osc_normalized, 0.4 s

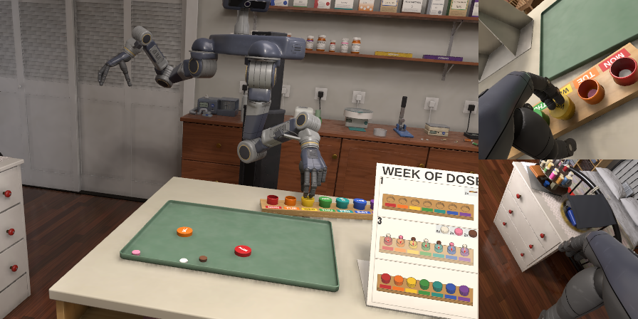R 419 -374 1100, 0 0 -100, 97 -26 0, 96, tips 15 -12 123, 21 106 124, 4 106 125, -13 107 122, -28 104 102. L 104 516 856, 2 5 -100, -51 -86 -6, 50, tips 15 -14 125, 24 -79 125, 6 -79 124, -10 -40 66, -21 -39 60. Base. Camera 1013 1367 1290, -57 -77 -27, -81 58 7

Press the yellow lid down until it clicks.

[0.001, 0.010, 0.003, 0.000, 0.000, 0.000, -1.00, 0.000, 0.000, 0.000, 0.000, 0.000, 0.000, 0.000, 0.000, 0.000, 0.000, 0.000, 0.000, 0.000, 0.000, 0.000, 0.007, 0.013, 0.113, 0.000, 0.000, 0.000, -0.06, 0.000, 0.000, 0.000, 0.000, 0.000, 0.000, 0.000, 0.000, 0.000, 0.000, 0.000, 0.000, 0.000, 0.000, 0.000, 0.000, 0.000, 0.000]
